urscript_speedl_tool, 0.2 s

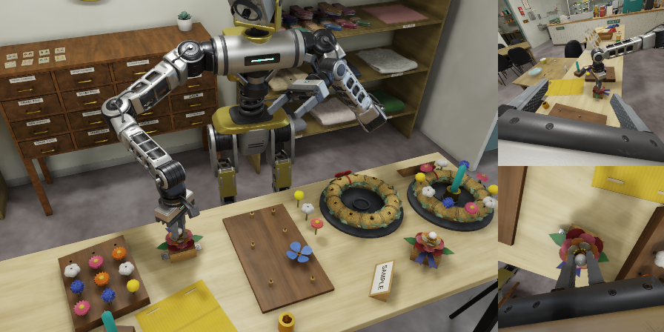R -200 882 812, -1 100 0, -52 -1 -85, 19. L 100 584 977, -69 29 -66, -55 37 75, 110. Base. Camera 975, 0 62 78, 100 0 0

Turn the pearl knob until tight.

speedl(in_tool([-0.001, -0.002, 0.000, 0.00, 0.01, -0.01]), a=5) # right
rq_move(220) # right
speedl(in_tool([0.000, 0.000, 0.000, 0.00, 0.00, 0.00]), a=5) # left
rq_move(0) # left
set_base([0.000, 0.000, 0.00])
